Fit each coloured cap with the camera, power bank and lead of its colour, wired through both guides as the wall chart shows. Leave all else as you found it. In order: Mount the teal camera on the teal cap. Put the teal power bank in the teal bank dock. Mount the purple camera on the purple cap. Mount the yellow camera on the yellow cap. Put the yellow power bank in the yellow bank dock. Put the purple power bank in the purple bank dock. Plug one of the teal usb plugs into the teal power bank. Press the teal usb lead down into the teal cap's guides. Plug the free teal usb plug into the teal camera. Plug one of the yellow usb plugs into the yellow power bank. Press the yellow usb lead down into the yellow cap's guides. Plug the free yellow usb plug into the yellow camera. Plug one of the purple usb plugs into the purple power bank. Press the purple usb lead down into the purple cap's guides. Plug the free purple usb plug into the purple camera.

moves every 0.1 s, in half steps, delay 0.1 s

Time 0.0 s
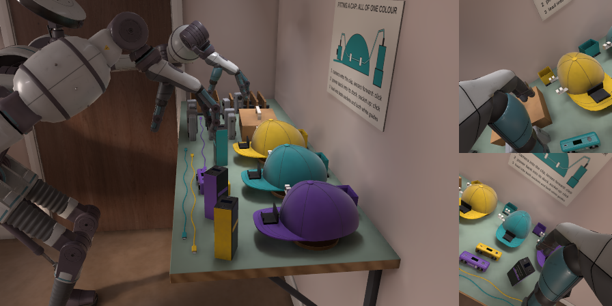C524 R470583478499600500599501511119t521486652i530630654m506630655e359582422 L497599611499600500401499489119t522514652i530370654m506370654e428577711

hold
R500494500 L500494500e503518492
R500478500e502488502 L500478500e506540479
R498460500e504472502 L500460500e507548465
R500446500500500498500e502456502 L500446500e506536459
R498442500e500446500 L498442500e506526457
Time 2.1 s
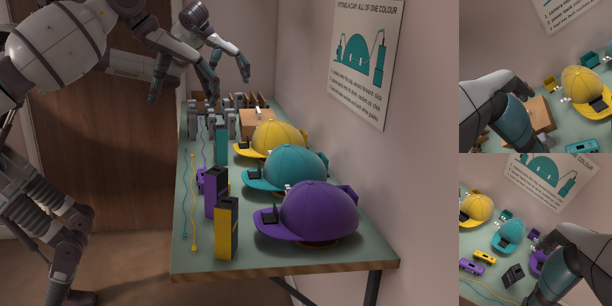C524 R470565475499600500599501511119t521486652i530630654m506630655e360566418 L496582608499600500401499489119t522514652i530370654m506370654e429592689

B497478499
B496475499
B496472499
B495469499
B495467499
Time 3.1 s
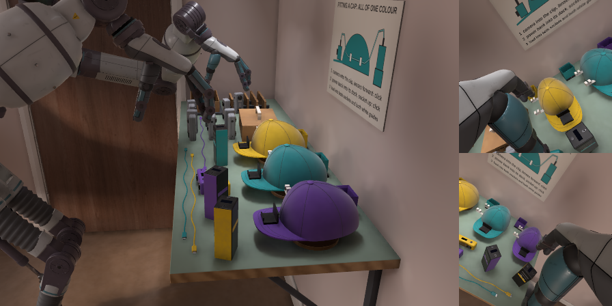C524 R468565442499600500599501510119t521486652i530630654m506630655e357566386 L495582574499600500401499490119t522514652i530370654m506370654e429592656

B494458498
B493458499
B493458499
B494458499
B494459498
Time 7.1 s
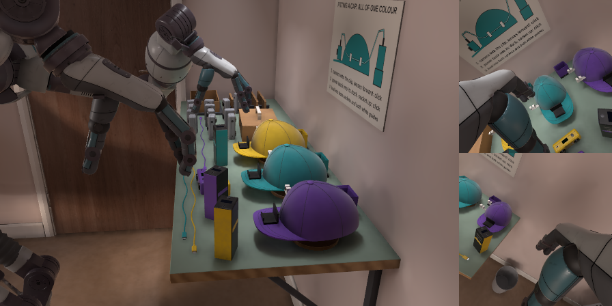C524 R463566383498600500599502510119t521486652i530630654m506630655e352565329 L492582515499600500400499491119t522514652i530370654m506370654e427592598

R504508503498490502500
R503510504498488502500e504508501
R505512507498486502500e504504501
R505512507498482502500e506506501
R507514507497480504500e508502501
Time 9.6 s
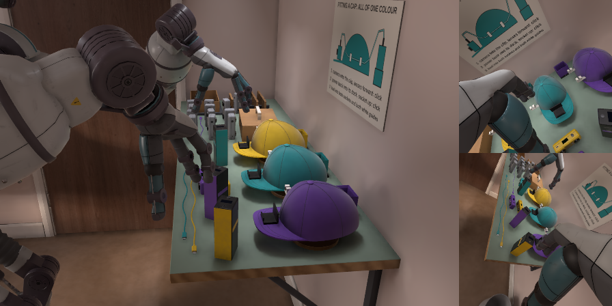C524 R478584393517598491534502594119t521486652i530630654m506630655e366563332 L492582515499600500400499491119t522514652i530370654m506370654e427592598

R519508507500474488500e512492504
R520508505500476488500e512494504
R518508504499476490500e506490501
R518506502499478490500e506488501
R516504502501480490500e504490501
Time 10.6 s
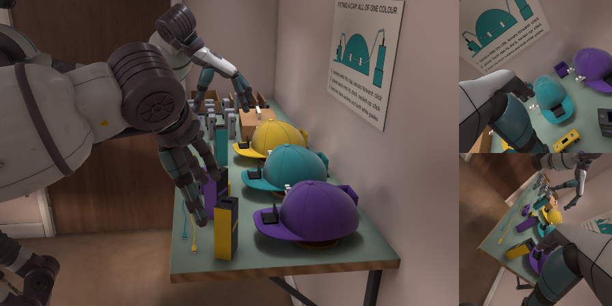C524 R488586395536593500500500600119t521486652i530630654m506630655e370558333 L492582515499600500400499491119t522514652i530370654m506370654e427592598

R510502499501490492500e502492500
R508502499499492494500
R508500497499492494500
R506502499501494496500
R504502499501496496500
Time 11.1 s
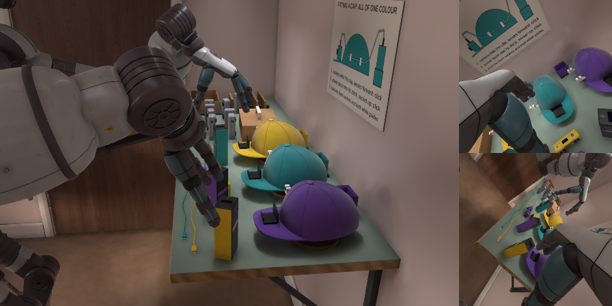C524 R490586395541591504492500600119t521486652i530630654m506630655e371557333 L492582515499600500400499491119t522514652i530370654m506370654e427592598

R504500501
R502498500500498498500e502494500
Re500494500
R500500498
hold
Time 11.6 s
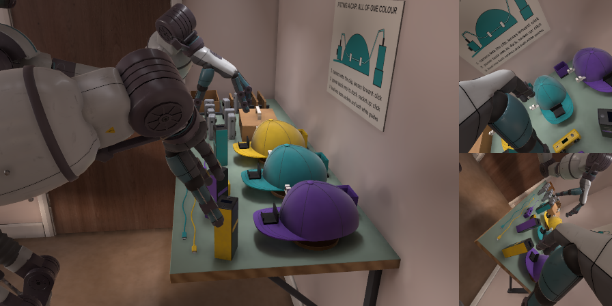C524 R491586395542591504490500600119t521486652i530630654m506630655e371557333 L492582515499600500400499491119t522514652i530370654m506370654e427592598

hold
R500500500 L499504506
L499520540500502498500t500497501i500503501m500504500e475484563
L497540580500504498500t500493501i500507501m500507500e448470618
L496550608499504496500t500490501i500510501m500510500e428484632
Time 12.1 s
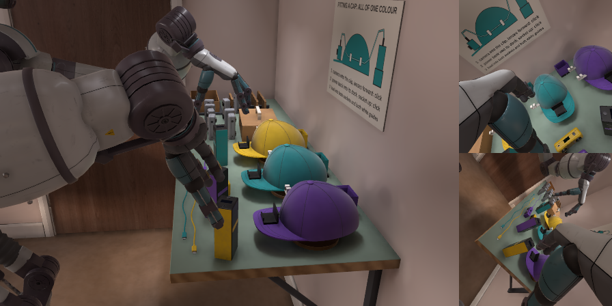C524 R491587394542591505491499600119t521486652i530630654m506630655e371557333 L493586522500600501400500493117t522511653i530374655m506373654e423589609

L493554612498506498500t500489500i500510500m500511500e421514610
L494556608498506498500t500490500i500510500m500511500e417528594
L496554604498506498500t499489500i500510500m500511500e414526587
L494554604501506496500t499489500i500511500m500511500
L494554606501506496500t500489500i500511500m500511500
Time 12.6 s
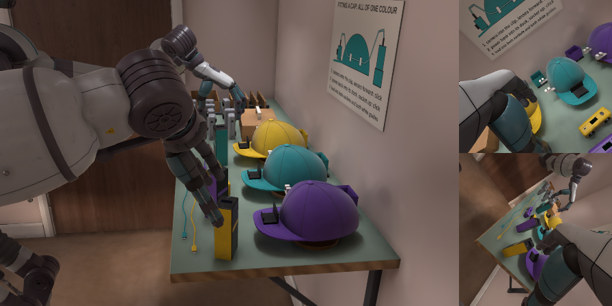C524 R491587394542591504491499600119t521486652i530630654m506630655e371557333 L491599548503600500400503498083t521494653i530391655m506390654e402594633

L494554608t500489500i500511500m500511500e411528565
L494554606498504498500t500489500i500511500m500511500
L496556604501506496500t500490500i500511500m500511500
L496552604501506496500t500492500i500505500m500505500
L494554606501506496500t500498500i500504500m500505500
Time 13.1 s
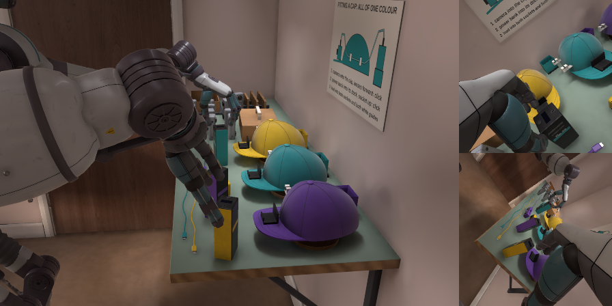C524 R491586395542591504491500600119t521486652i530630654m506630655e371557333 L490613575506600500400506503051t521478653i530407655m506406654e380598649

L494552604t500498500m500502500
L496548592501504496500i500504500
L498540576t501488498i500509498m500504499
L497530556500504498500t500498500i500500499m500501500e457484522
L499520538i500497500
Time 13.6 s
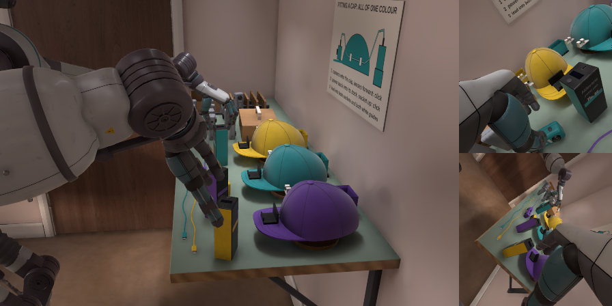C524 R491586395542591504491500600119t521486652i530630654m506630655e371557333 L489624596508600500401508506038t522471652i530414654m506410654e363596658

L499508520i500495501m500498501
Lm500499500
L500500500
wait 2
L498522500498498500500t500497500i500503500m500503500
L498542498t501491499i500505500m500502500
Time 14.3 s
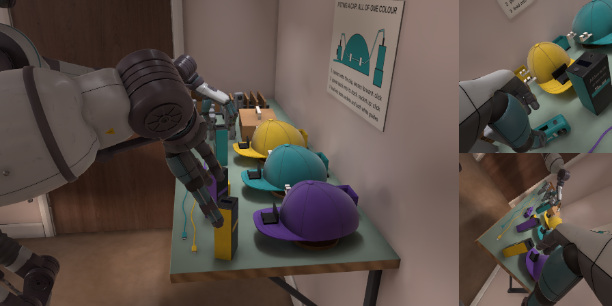C524 R491586395542591504491500600119t521486652i530630654m506630655e371556333 L489625599509600500401509507045t521475653i530409655m506409654e361595659

L498552498t500498500i500501500m500501500
L500542498t500497500i500502500m500501500
L500532500t500503500i501500500
L500524500i500501500
L500512500
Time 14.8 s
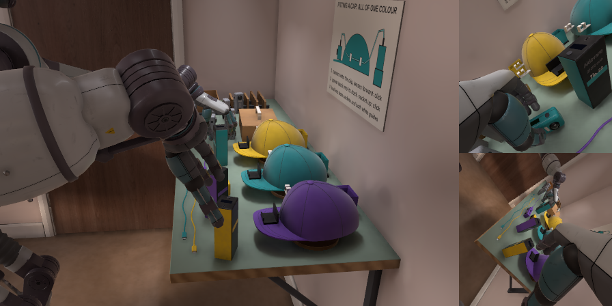C524 R491586395542591504491500600119t521486652i530630654m506630655e371556333 L489635599508600499401509506038t522471653i530412655m506412654e359598658

hold
hold
Lt500499500i500502500m500501500
Lt500496500i500505500m500504500
Lm500504500
Lt500496500i500505500m500504500
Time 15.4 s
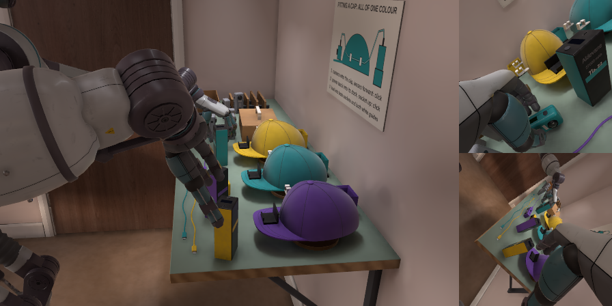C524 R491586395542591504491500600119t521486652i530630654m506630655e371556333 L489636598509600499401509506035t522470653i530416655m506414654e359599658

Lt500497500i500505500m500504500
Lt500497500i500505500m500504500
Lt500497500i500505500m500504500
Lt500501500i500501500m500504500
Lm500505500
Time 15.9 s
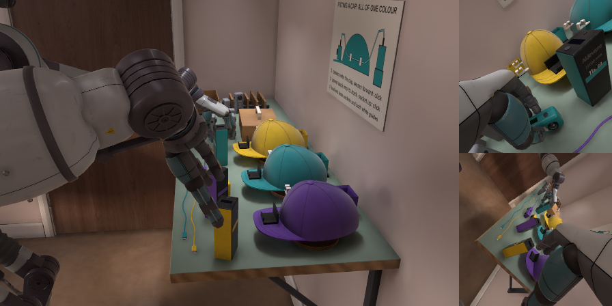C524 R491586395542591504491500600119t521486652i530630654m506630655e371556333 L489636598509600499401509506026t522467653i530421655m506420654e359599658

Lt500491498i500507498m500502499
Lt501479495i500514496m500504498
Lt502470491i500518494m500506497
Lt503472491m500507497
Li499519493m500509496
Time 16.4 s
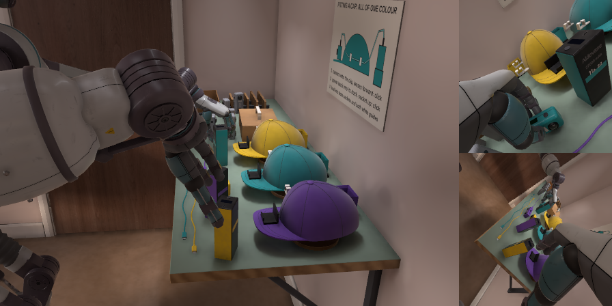C524 R491586395542591504491500600119t521486652i530630654m506630655e371556333 L489636598509600499401509506022t521465653i530423655m506421654e359599658

L500494500
L500468498500498498500m500509497
L501436496
L501410492500498498500
L501400490500498498500e524470503
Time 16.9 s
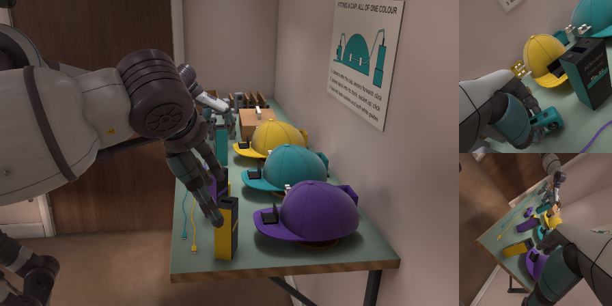C524 R491586395542591504491500600119t521486652i530630654m506630655e371556333 L489628598510600499401510505022t521465653i530423655m505421654e361596658

L502394486500496498500e528468502
L502392484500496498500
L505398474501496496500
L509414461501496496500
L516436444501496496500
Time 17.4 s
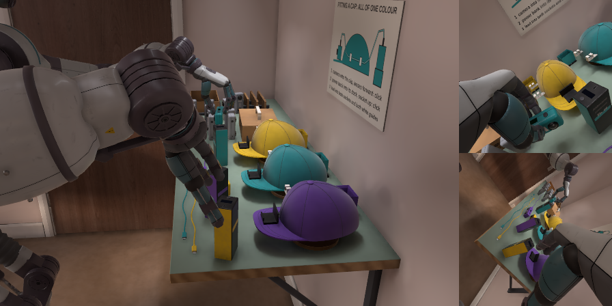C524 R491586395542591504491500600119t521486652i530630654m506630655e371556333 L490603594512599500401512502022t521465653i530423655m505421654e370591657

L520456426
L524478408500496498500
L528490397501496496500e582514446
L531498389501496496500e583516440
L531498389501496496500e581514434
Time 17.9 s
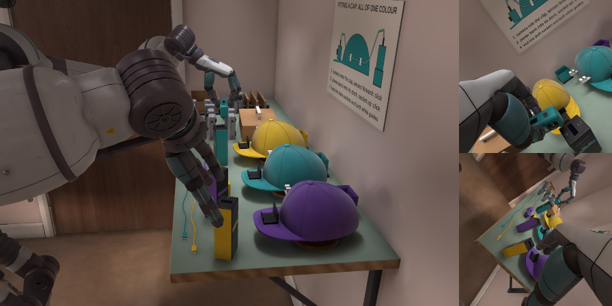C524 R491587395542591504491500600119t521486652i530630654m506630655e371557333 L496595573515599500401515499022t521465653i530423655m505421654e389593645

L531498389501496496500e580516428
L531500391501496496500e576514427
L529506391501496496500e571514425
L529508391501496496500e567512422
L529514391501496496500e561512421
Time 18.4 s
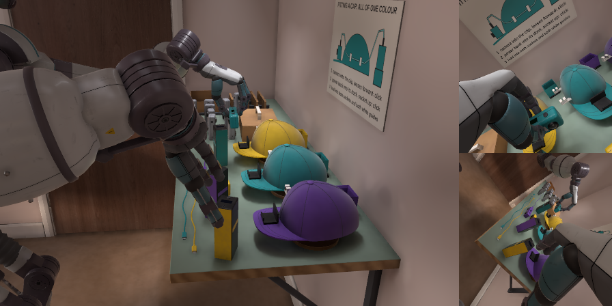C524 R491586395542591504491500600119t521486652i530630654m506630655e371556333 L503595545518598501402518495022t521465653i530423655m505421654e408597626

L528526395501498496500e553516422
L528532397501498494500e547520423
L525538402499496496500e540520425
L524538414499496496500
L520532428
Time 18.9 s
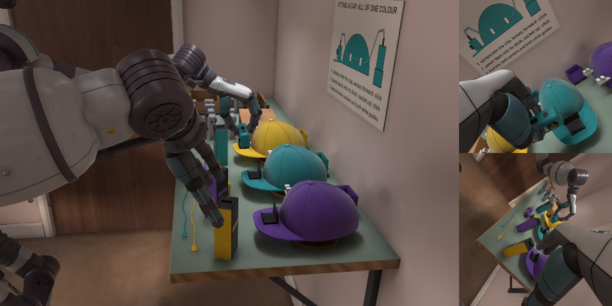C524 R491587395542591504491500600119t521486652i530630654m506630655e371557333 L510603519521598502403521492022t521465653i530423655m505422654e420601606

L513526447501498496500
L509516465
L504506482
hold
L500500500
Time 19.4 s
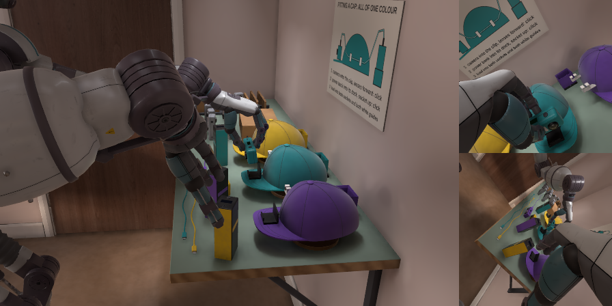C524 R491586395542591504491500600119t521486652i530630654m506630655e371557333 L513607509523597502403523491022t521465653i530423655m505422654e422603599

hold
hold
L502520498
L504538497500498500500
L504548497e492518497
L506538497500498500500e494512499
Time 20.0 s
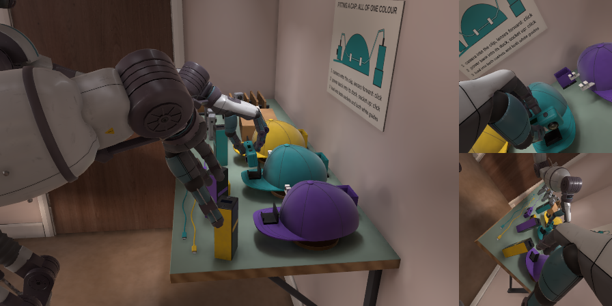C524 R491586395542591504491500600119t521486652i530630654m506630655e371557333 L513612509522597502403523490022t521465653i530423655m505422654e421606599

L508526501e496506499
L510518501e498506498
L510514501e500504498
L508516499
L506516501500500502500
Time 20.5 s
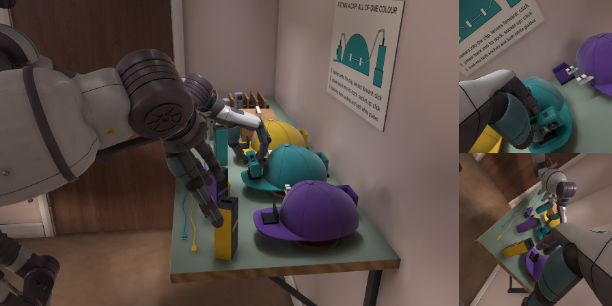C524 R491586395542591504491500600119t521486652i530630654m506630655e371557333 L516619509522597502403522490022t522465653i530423655m505422654e420608599

L506518501
L506518501500500502500
L504516501
hold
hold
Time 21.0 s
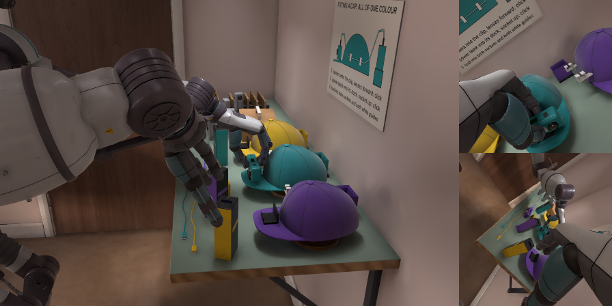C524 R490586395542591504491500600119t521486652i530630654m506630655e371557333 L516621509521598502403521489022t521465653i530423654m505422654e420609598

L504512501
hold
hold
L502522500t505461485i499527490m501512495
L502532502t505456481i499530487m501514493
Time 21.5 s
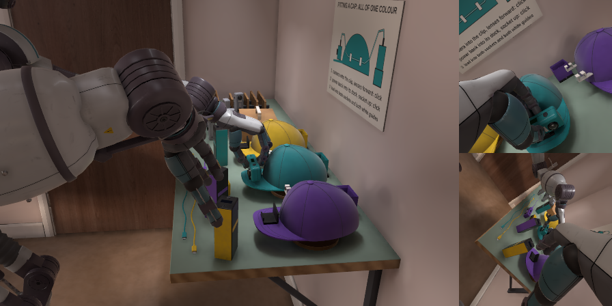C524 R490586395542591504491500600119t521486652i530630654m506630655e371557333 L516621509521598502403521489022t521465653i530423654m505422654e420609598

L504540503m501514494
L504548503t505457481i498531486
L506552499i489529487
L506554499
L507552505t507460483i498533486m501517493
